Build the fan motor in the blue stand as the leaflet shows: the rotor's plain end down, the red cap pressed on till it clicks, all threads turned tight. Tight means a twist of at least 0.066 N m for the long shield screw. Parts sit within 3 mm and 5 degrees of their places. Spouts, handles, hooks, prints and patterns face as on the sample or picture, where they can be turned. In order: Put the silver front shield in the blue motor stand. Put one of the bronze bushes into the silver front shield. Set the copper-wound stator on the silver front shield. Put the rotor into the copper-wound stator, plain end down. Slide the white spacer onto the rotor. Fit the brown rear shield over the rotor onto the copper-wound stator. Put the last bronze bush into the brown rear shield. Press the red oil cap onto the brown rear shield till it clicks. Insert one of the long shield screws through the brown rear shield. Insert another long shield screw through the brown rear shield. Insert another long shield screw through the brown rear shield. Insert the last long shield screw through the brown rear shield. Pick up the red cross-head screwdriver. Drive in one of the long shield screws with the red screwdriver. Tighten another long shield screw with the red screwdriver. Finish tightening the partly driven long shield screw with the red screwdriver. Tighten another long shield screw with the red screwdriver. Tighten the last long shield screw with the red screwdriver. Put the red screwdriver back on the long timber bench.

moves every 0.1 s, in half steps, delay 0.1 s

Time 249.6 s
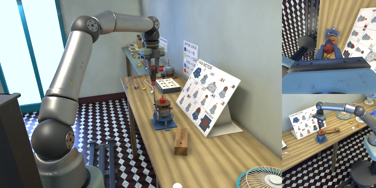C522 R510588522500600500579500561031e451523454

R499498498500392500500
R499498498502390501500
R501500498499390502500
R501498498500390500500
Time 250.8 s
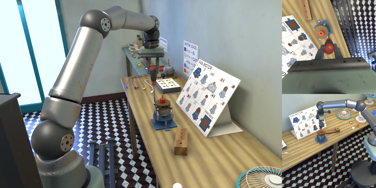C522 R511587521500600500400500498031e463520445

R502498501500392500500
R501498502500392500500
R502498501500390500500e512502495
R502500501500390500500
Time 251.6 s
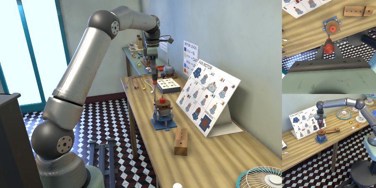C522 R511587522500600500511500401031e470521442

R500500500500478500500
hold
hold
R498510499500502500500
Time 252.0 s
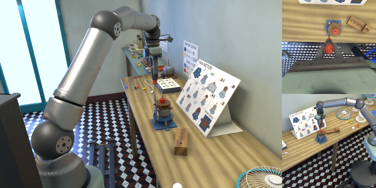C522 R511587522500600500530500405031e471521441

R498520499500512500500
R499516498500548500500
R499506498500586500500
R499504498499604502500
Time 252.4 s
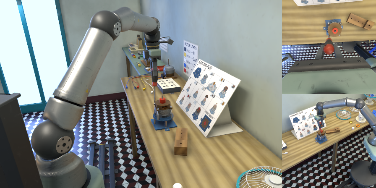C522 R511589521500600500505500400031e469520442

R499504498499606502500
R496504499500606500500
R496504499498608499500
R496504499499608502500
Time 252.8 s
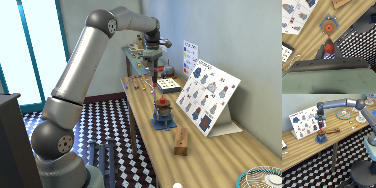C522 R511589521501600500431501427031e465520444

R498504499499606502500
R496506501500606500500
R496506501498608499500
R498506501499608502500
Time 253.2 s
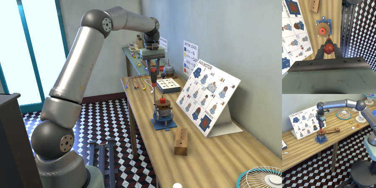C522 R510589521501600500400501500031e461519446

R498506501499606502500
R498506501500606500500
R498506501500604500500
R498506501499590502500
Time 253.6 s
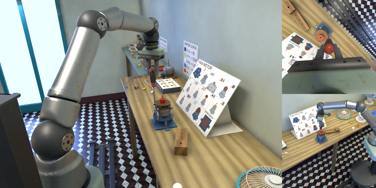C522 R510589521501600500431500572031e457520448

R498506501499574502500
R498506501500566500500
R498506501499560502500
R500506500499538502500
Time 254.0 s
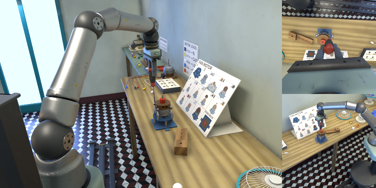C522 R510589521501600500480500598031e455521450

hold
hold
R499506502498540501500
R499506502498582501500
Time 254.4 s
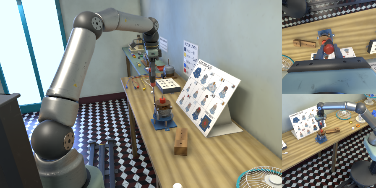C522 R510589521501600500495500600031e454521451

R499506502499596502500
R500506500500598500500
R499506502500598500500
R499506502498598501500
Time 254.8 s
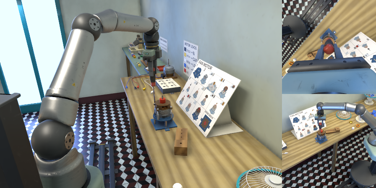C522 R510589522500600500562499578031e451523453

R502506501499598502500e482514520
R500506500499590502500
R498506499498556499500
hold
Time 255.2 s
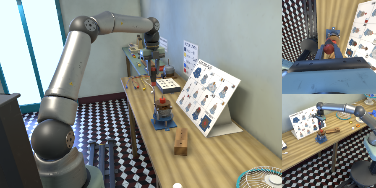C522 R510589522500600500597500522031e448525457

R498506499499506502500
hold
hold
R500506500499534502500
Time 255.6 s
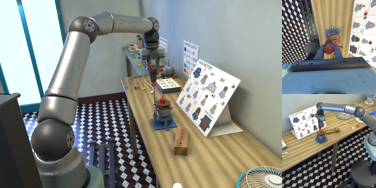C522 R510589522501600500598499518031e448525457

R500506500499570502500
R500506500499584502500
R500506500498580501500
R498506499498550501500
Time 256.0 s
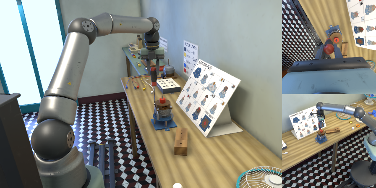C522 R511589522500600500595500470031e446527459

R498506499499520502500
hold
hold
R498498499499486502500
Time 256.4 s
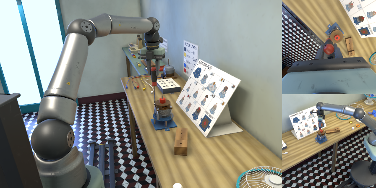C522 R511589522500600500590500456031e446527459

R498492499499464502500
R498490499499436502500
R498494499499412502500
R498498501500402500500
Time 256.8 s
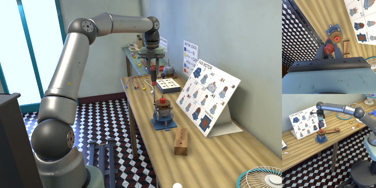C522 R511588522500600500600500491031e448525457

R498498501500400500500
R498498499500400500500
R499498498502400501500
R497498497500400500500
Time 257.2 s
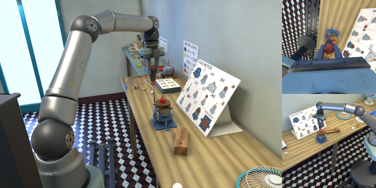C522 R510588522500600500578500562031e451523454

R499498498500400500500
R500500500500400500500
R501500498500400500500
R499498498500400500500
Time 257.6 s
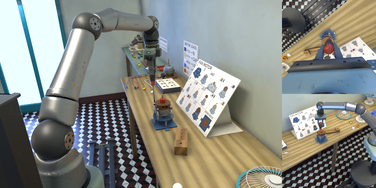C522 R510588522500600500513500599031e454521451

R499498498500400500500
R501498498500400500500
R501498498500400500500
R501498498499400502500
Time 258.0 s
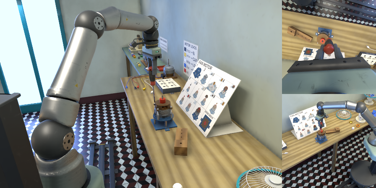C522 R510588521500600500441500581031e457520448

R501500498499406502500
R502500499500442500500
R500498500501480498500
hold
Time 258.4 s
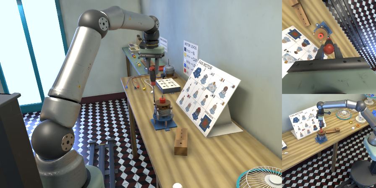C522 R510587521500600500408500538031e460519446

R500500500500500500500
hold
hold
hold
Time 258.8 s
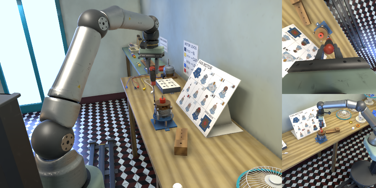C522 R510588521500600500407500538031e460519446

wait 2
R502502501
R501504502
R501510502500502500500
R500512500500506500500
R498510499500524500500
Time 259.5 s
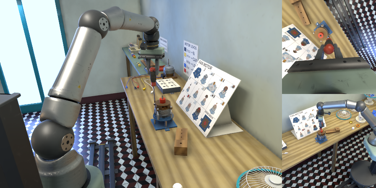C522 R510589521500600500408500540031e460520447

R498504499500542500500
R498504499500550500500
R500504500499552502500
R498504499499540502500
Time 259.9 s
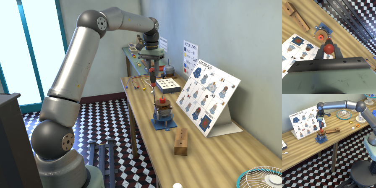C522 R510589521501600500426500567031e458520448

R498504499500528500500
R498506499500522500500
R500506500499522502500
R500506500499522502500
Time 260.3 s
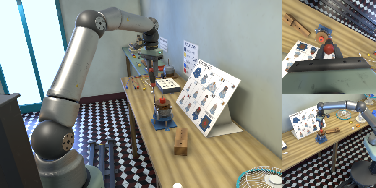C522 R510589521501600500438500578031e457520448

R500506500499520502500
R498506501499520502500
R498506501499522502500e491504510
R498506499500522500500
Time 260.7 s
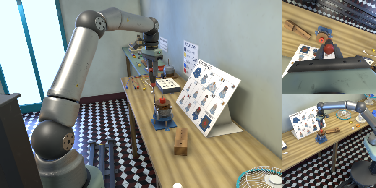C522 R510589521501600500448500586031e456520449

R498506499499522502500
R500506500499522502500
R500506500499520502500
R498506499499514502500
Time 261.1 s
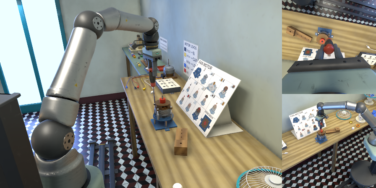C522 R510589521501600500460500592031e455520450

hold
hold
R498498499499488502500
R501488498499474502500
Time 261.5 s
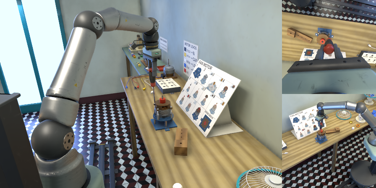C522 R510589521501600500458500591031e455520449

R503472497499478502500
R510460492500488500500
R515442490500490500500
R523430485500488500500
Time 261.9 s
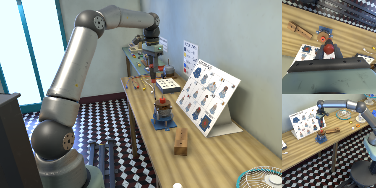C522 R512581520500600500446500584031e457519448

R533442478500484500500
R539466471500480500500
R547498465500476500500
R554526463500472500500
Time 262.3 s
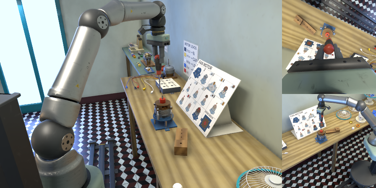C522 R520573514500600500434500575031e462519445

R548540467500474500500
R536540474500480500500
R524530482500486500500
R518522488500484500500
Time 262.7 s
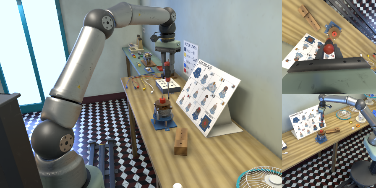C522 R529581508500600500423500564031e466519443

R510512494500454500500
R502506499501422498500
R502502499501406498500
R502500499500402500500
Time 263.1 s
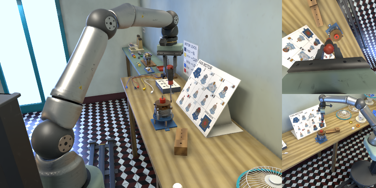C522 R530583507500600500402500518031e468519441

R504500501500402500500
R502500501500402500500
R500500500500400500500
R502502501500400500500
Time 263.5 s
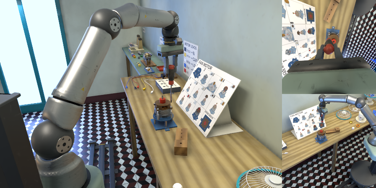C522 R530583507500600500416500446031e472519439

R502502501500402500500
R501502502500402500500
R501500502500402500500
R501500502500402500500
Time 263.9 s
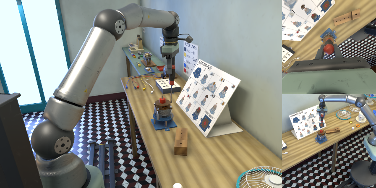C522 R531584508500600500476500403031e475520437

R499502502500402500500
R499502502502408501500
R499506502502442501500
R500510500
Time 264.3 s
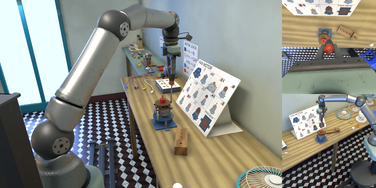C522 R531584508500600500537500407031e478521435

R500508500
R500504500500500500500
hold
hold
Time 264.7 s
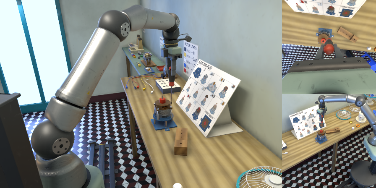C522 R531586508500600500538500407031e478521435

hold
R500500500500530500500
R499502498500560500500
R499502496498570499500
R499502498500570500500
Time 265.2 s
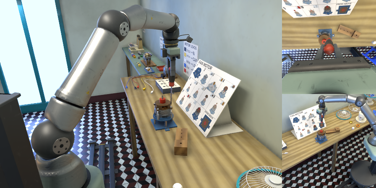C522 R531586508500600500510500400031e476520436

R501502498500568500500
R499502498500568500500
R499502498500570500500
R499502498500570500500
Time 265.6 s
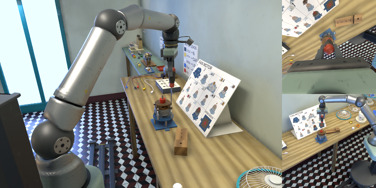C522 R531587507500600500458500409031e474520437

R501502498498570499500
R498502499500566500500
R498500499500540500500
hold
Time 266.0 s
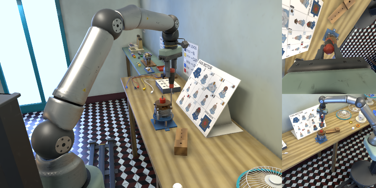C522 R530587507500600500420500440031e472519438

hold
R500500500500500500500
R500500500
R500506500500502500500
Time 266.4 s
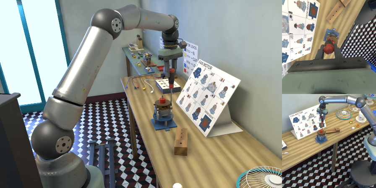C522 R530587507500600500418500442031e472519438

R500510500500510500500
R500506500500546500500
R498502499500582500500
R498502501500596500500
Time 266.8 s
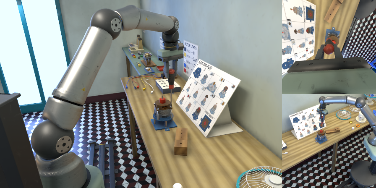C522 R530588507500600500404500472031e471519439

R498502501500600500500
R498502501500602500500
R498502501500600500500
R499502504500600500500e480506520
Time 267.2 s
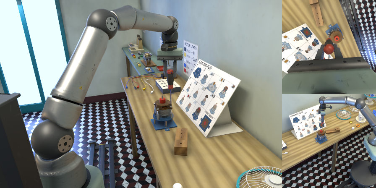C522 R530588507500600500412500547031e467520442

R499502504500600500500
R499502504500600500500
R499502502500600500500
R501502502500602500500
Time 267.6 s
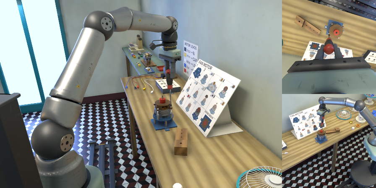C522 R529589507500600500469500595031e464521446

R501502502500600500500
R501502502500600500500
R501502502501602498500
R501502502501600498500
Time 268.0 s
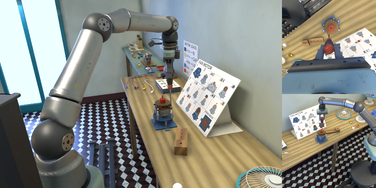C522 R530589508500600500544500590031e461523450

R503502503500600500500
R503502503500600500500
R502502501501600498500
R502502501501602498500
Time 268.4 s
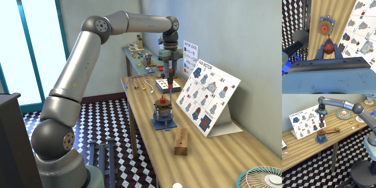C522 R530589508500600500594500535031e459525453

R504502501500602500500
R504502501500600500500
R502502501501590498500
R500496500501542498500
